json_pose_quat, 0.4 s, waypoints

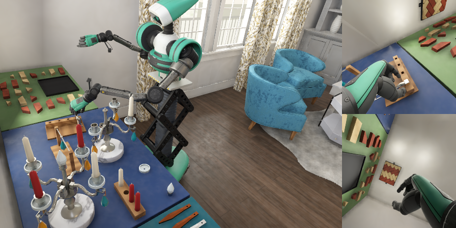R 400 -541 346, 54 -77 -33, 82 57 1, 15, tips 15 26 124, 15 68 126, 6 44 74, -10 40 66, -21 39 59. L 598 -54 99, -6 -36 -93, -99 15 1, 18, tips 15 -23 124, 15 -70 126, 6 -43 74, -10 -40 66, -21 -39 60. Base. Camera 903 1231 891, -53 -67 -52, -81 57 9
{"right": {"position": [0.400, -0.541, 0.346], "rotation": [0.515, 0.378, 0.722, -0.265], "gripper": 0.015, "thumb": [0.015, 0.026, 0.124], "index": [0.015, 0.068, 0.126], "middle": [0.006, 0.044, 0.074], "ring": [-0.010, 0.040, 0.066], "little": [-0.021, 0.039, 0.059]}, "left": {"position": [0.598, -0.054, 0.099], "rotation": [0.144, 0.640, -0.745, 0.120], "gripper": 0.018, "thumb": [0.015, -0.023, 0.124], "index": [0.015, -0.070, 0.126], "middle": [0.006, -0.043, 0.074], "ring": [-0.010, -0.040, 0.066], "little": [-0.021, -0.039, 0.060]}, "base": [0.000, 0.000, 0.000]}

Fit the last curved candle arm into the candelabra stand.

{"right": {"position": [0.399, -0.541, 0.346], "middle": [0.006, 0.044, 0.073], "ring": [-0.010, 0.040, 0.065]}, "left": {"position": [0.602, -0.071, 0.062], "rotation": [0.153, 0.651, -0.731, 0.138], "gripper": 0.019, "thumb": [0.015, -0.024, 0.124], "index": [0.015, -0.071, 0.126], "little": [-0.021, -0.039, 0.059]}}
